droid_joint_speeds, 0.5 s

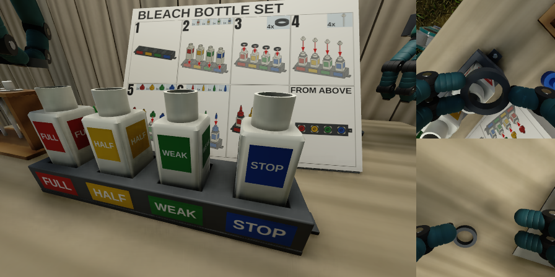R joints 119 97 -94 111 105 -79 -71, 459 -356 101, -1 4 -100, -31 95 4, 52, tips 0 -35 132, 12 33 133, -12 34 133. L joints 118 78 -72 128 -69 98 103, 369 206 152, -9 12 -99, 90 43 -3, 37, tips 0 29 129, 12 -25 131, -12 -26 130. Torso joints 390. Base. Head 0 25. Camera 188 0 148, 91 0 -42, 0 -100 0

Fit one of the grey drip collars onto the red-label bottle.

[-0.14, -0.40, -0.03, -0.66, 0.02, 0.09, -0.24, 0.58, 0.000, 0.000, 0.000, 0.000, 0.000, 0.000, 0.000, 0.000, 0.000, 0.01, -0.25, -0.04, -0.04, -0.04, -0.01, 0.12, 0.82, 0.000, 0.000, 0.000, 0.000, 0.000, 0.000, 0.000, 0.000, 0.000, -0.001, 0.000, 0.000, 0.000, 0.00, 0.00]
